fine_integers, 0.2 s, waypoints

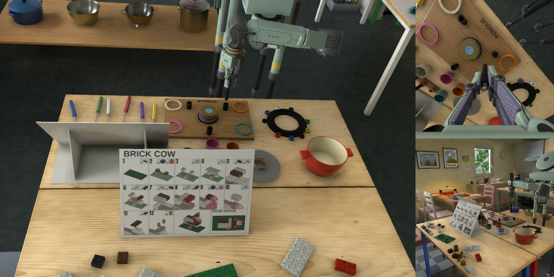R 517 -189 199, 1 0 -100, -68 73 -1, 12. Base. Camera 1750 -464 1139, -69 12 -71, 8 99 9
51715,-18887,19892,-11486,29101,-117,1184,0,0,0

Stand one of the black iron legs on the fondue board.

48245,-17915,17855,-11640,29176,-95,39,-9,-23,0
